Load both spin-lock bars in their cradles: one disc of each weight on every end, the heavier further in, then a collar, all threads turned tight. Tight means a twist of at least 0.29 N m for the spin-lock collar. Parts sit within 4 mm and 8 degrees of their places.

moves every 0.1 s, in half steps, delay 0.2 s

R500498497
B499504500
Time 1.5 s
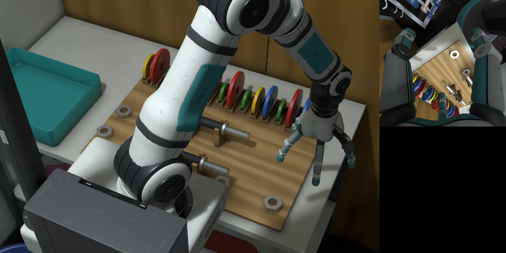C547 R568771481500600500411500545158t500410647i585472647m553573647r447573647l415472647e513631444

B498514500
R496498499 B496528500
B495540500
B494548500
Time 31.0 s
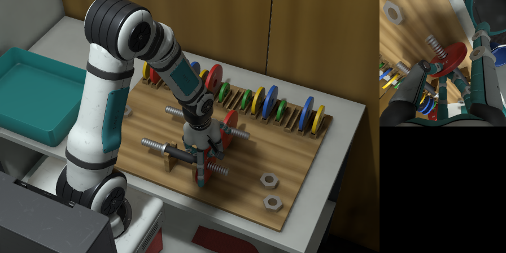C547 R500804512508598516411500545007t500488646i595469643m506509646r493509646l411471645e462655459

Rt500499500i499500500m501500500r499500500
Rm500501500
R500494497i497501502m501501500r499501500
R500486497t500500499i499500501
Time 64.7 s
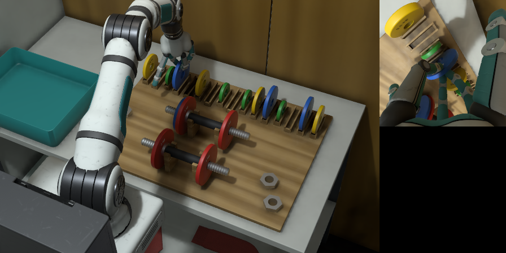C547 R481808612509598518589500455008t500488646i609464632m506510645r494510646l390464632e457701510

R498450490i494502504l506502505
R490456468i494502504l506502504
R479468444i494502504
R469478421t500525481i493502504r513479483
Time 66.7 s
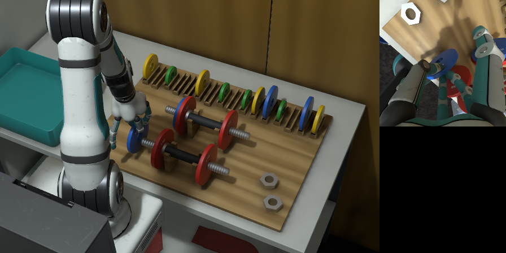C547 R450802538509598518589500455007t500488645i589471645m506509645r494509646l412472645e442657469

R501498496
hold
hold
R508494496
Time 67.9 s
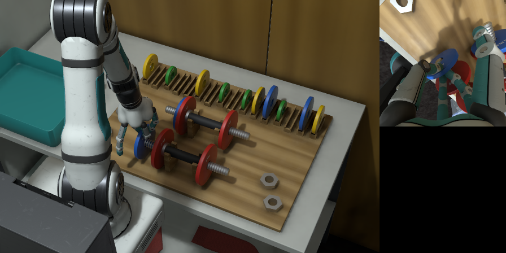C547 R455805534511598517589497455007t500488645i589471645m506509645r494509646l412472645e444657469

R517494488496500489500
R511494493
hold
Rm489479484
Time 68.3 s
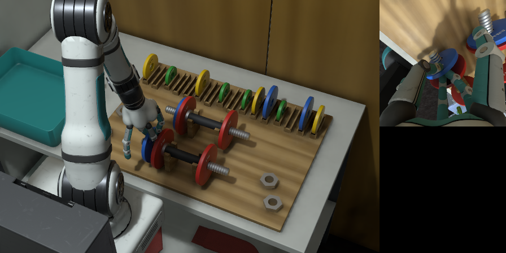C547 R460805532519597512588489455007t500488645i589471645m506509645r493509646l412472645e444657470

hold
R501498498t500520486m492484488r510484488
R500500497t500507496m497494497r503494497
R501500496t500499500m500501500r500501500
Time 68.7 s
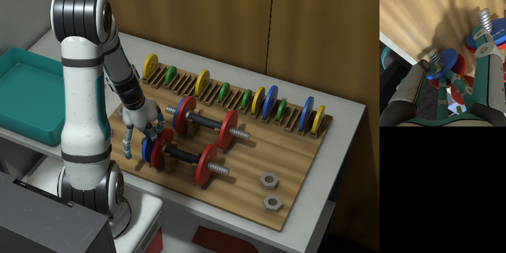C547 R461805531520597512588488455007t500488645i589471645m506509646r493509646l412472645e444657470

hold
Rm500501499r499501499
R500496497t500500499m500500499
R500490497t500497500i504499498m502502500r497504500l496499498
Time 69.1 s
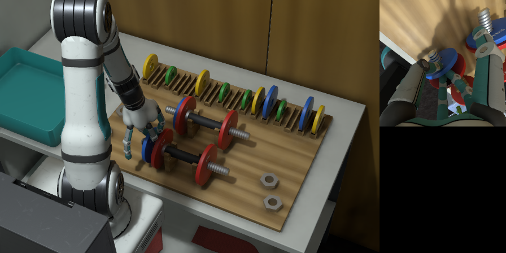C547 R461805531520597512588488455011t500486646i589471645m507511646r493510646l412472645e444657470

R503484497t500492500i511496494m505506500r494508500l490497495
R503482497t500489500i516495491m509510500r492512500l483494490
R501482496t500488500i515495490m509510500r490515500
R500484497t500489501i512496491m508510501r489517500l490497493
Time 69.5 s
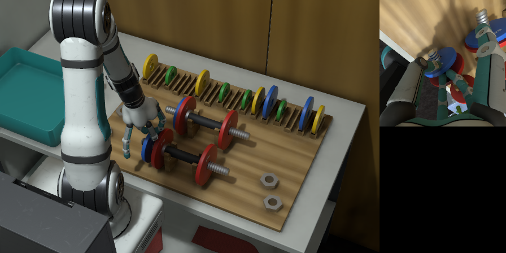C547 R461803531520597513588488455021t500480646i596469641m510515646r489514645l405470642e443656468

R503484497t500489501i508497493m507509501r488518500l493498494
R507486495t500490500m506508500r488518500l494498495
R511488493498500496500t500494500m504506500r491515501l495498496
R513490493498500493500i503499497r500500502
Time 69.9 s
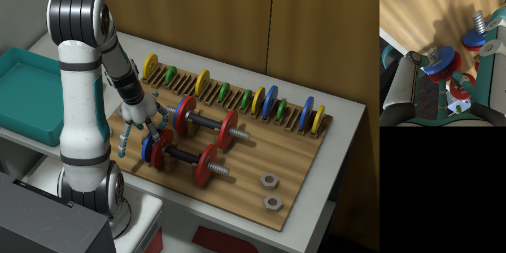C547 R461799531520597512588488455055t500465647i611464631m519527646r477531645l392465633e443655465

R513494493498498493500r505493501l498499499
R513500490497498495500r506492501
R512504492497500495500r504495500
R511510493497500495500
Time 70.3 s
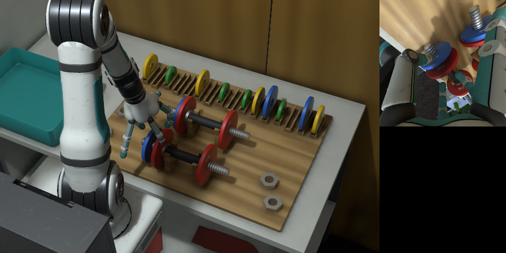C547 R463798530524597511588483456064t500461647i611464631m522531646r475535646l387463629e443654464

R507526495498500496500
R504542495
R508542494
R516530490
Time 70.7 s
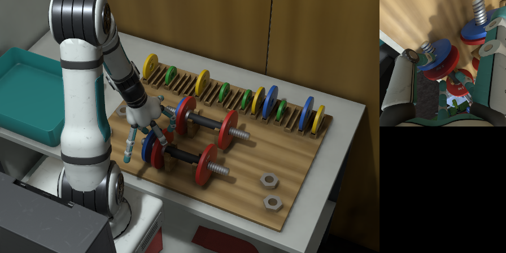C547 R465801529527596509587480456062t500461647i612464630m522531646r477532646l387463629e444656468

R525514485
R531504481t500502500
R528500484
R520498488t500504499
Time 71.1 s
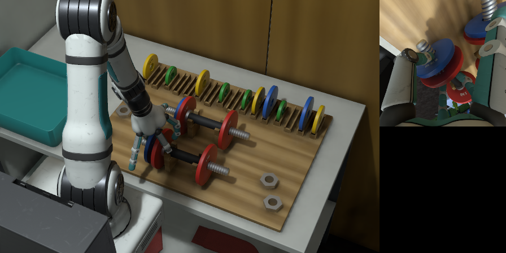C547 R469808527527596509588480456063t500459647i612464630m522531646r478532646l387463629e445659473

R511498493
R507500495t500505499
hold
Rt500507498
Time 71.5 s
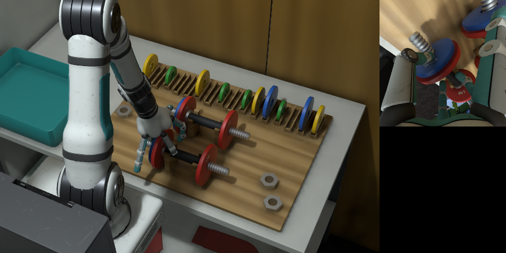C547 R472808526526596509588480456064t500458647i612464630m522531646r478532646l387463629e447658472

hold
R504500495t500508498
Rt500509498
R498496499
R492490501t500510498
R490478502
R492466501
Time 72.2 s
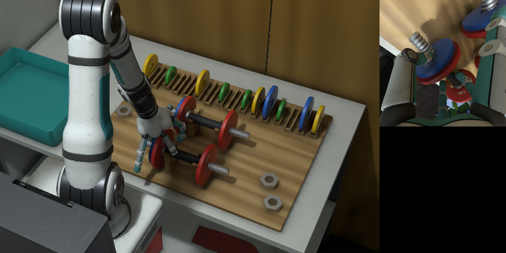C547 R472808526526596509588480456063t500459647i612464630m522531646r478532646l387463629e447658472

R496454499
R500446500t500502500i501500499m499499500r500499500
R507452503500498500500t500498500m497496500r502496500
R515466507497492500500t500496501m495493500r504494500
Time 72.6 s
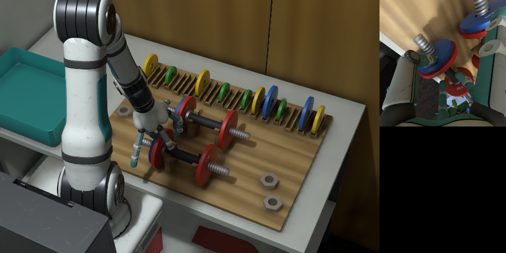C547 R470802526527596509587480456058t500466646i612464630m522531646r478532646l387463629e445656466

R529482516490476500500m494492500r506492500
R541492523484460497500i502499498m494491500r507491500
R554498531480446496500m493491500r507491500
R565498537478438498500t500504499m499498499r501498499
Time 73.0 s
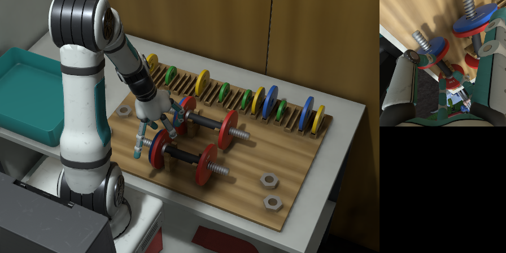C547 R473794528526596508591478465051t500464646i611464631m518525647r481526646l387463629e446654462

R570498541477434500500t500501500m500499500r500499500
R571498542479432501500t500503500m499498500r501498500
R572498541480430502500t500505501
R571498540482428500500t500509500m497497500r503497500
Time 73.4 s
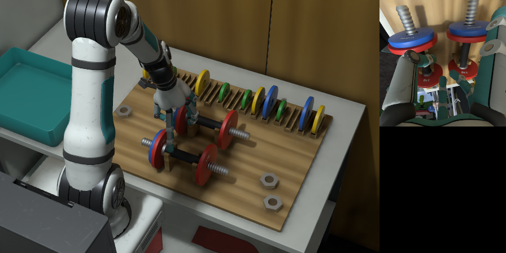C547 R484794535525597504597475504039t500465646i612464630m514519646r486520646l387463629e452657469

R569498538483428502500t500511500r502497500
R568498540485430503500t500508499m499498499r501499499
R569498538487428503500t500512494i499500501m493490494r507490494l502501502
R568498537487428503500t500500501i501500499m500499500r500500501l500501500
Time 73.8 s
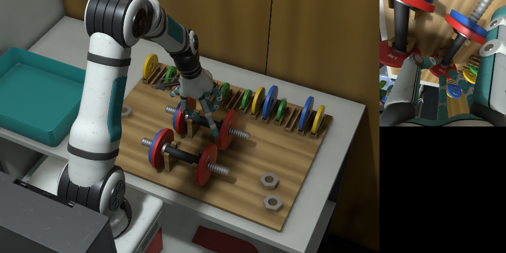C547 R502794546521598502577482562029t500474647i612464630m512517647r488517646l387463629e460663476

R566496536490428502500t500501502m501502502r499501502l500500499
R565498537493428502500t500504499i500501500m498498499r502498499l501500501
R565498537494428501500t500500501i501499499m502502501r499501501l499499499
R565498537494426501500t500499501i503499497r499502501
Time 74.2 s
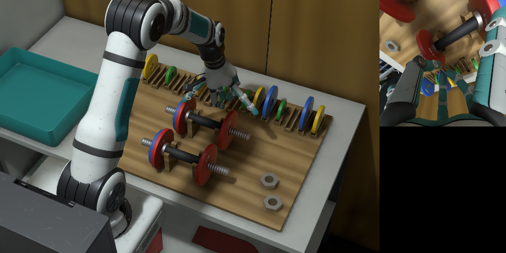C547 R516794555517599503534492594021t500479646i611464631m510513645r490514646l388464630e468670482

R563498536496426499500
R565498535497428497500i502499498m501502501l498500498
R563498533500428497500
R562498535501428496500l497499497
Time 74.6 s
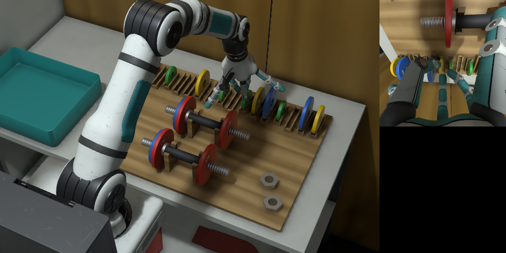C547 R531794563513599506480496598022t500481647i612464630m511515646r489515646l389464631e476677486

R560498534502428494500
R557498531503430493500
R544502523503440493500
R527508514503456493500
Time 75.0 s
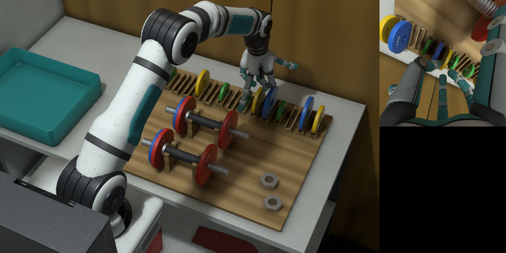C547 R543794570511599512437498578023t500480647i613463629m511516647r489516647l389464631e484686490

R516518508504474495500
R513528506501490498500
R507526503
R503516500
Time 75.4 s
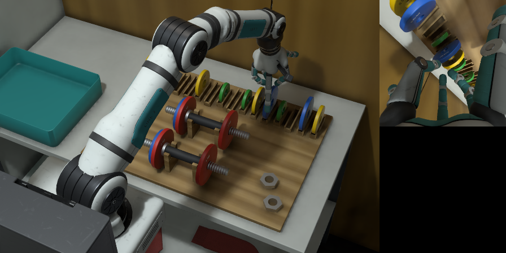C547 R551797576510598518411500546023t500480647i613463629m511516647r489516647l388464630e488693491

R500506497
R500502497
hold
hold
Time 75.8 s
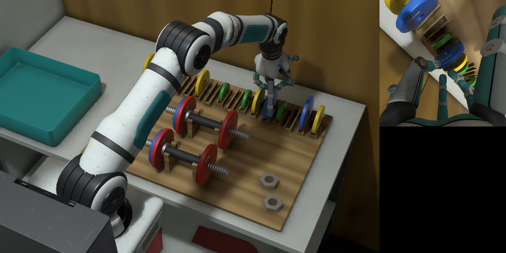C547 R553801576509598518411500545023t500480647i613463629m511516647r489516647l388464630e489696492

hold
R498512499
R498524499t500502500m499499500r501499500l499500499
R498528499t500505500m497496500r503496500
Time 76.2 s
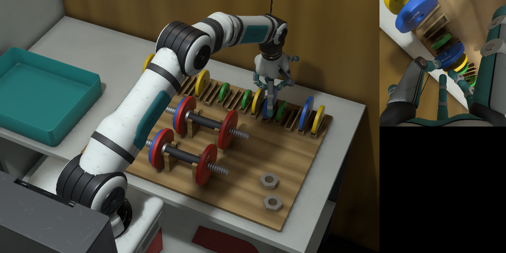C547 R553801576510598518411500545023t500480647i613463629m511516647r489516647l388464630e489696493

R500524497503500500500t500505500
R500514497t500505500m497496500r503496500
R500504497t500505500m497495500r503495500
Rt500505500m498497500r503495500
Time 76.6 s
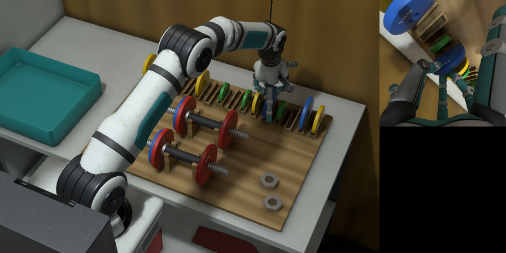C547 R553807576510598519411500545015t500485647i613463629m509513647r491513647l389464631e490699494

Rt500510493i499501501m494492494r505492494l499500499
Rt500520485i496502504m489484487r511484487l502500501
Rt500528477i493502506m485479480r515479480l504501504
R500494497t500527480i494502505m487480483r514480483l505502504
